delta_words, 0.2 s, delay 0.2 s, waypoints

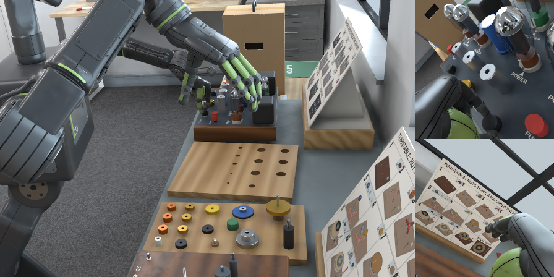R -3 282 751, 0 100 0, 97 0 -23, 96, tips 15 -12 123, 21 106 124, 4 106 125, -13 107 122, -28 104 102. L -58 643 1623, 1 100 -1, -45 0 -89, 11, tips 15 -28 124, 16 -63 125, 7 -45 63, -10 -42 56, -22 -42 51. Base. Camera 735, -3 42 91, 100 7 0

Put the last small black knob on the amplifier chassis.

R near 1 tipaway 0 L down 5 close 11t501486496i502514496m500500501r500500500l501501501 B500500501
